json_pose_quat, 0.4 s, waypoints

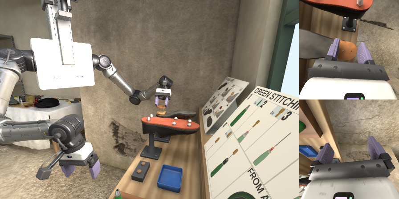R 576 -95 101, 2 14 -99, -79 -61 -10, 94. L 475 406 235, 35 -60 -72, -86 -51 0, 50. Base. Camera 1036 -186 456, -73 64 -23, 66 75 0
{"right": {"position": [0.576, -0.095, 0.101], "rotation": [0.069, -0.896, 0.437, 0.024], "gripper": 0.094}, "left": {"position": [0.475, 0.406, 0.235], "rotation": [0.187, 0.804, -0.461, 0.327], "gripper": 0.050}, "base": [0.000, 0.000, 0.000]}

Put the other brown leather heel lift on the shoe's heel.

{"right": {"position": [0.576, -0.095, 0.102]}, "left": {"position": [0.475, 0.406, 0.226], "gripper": 0.040}}
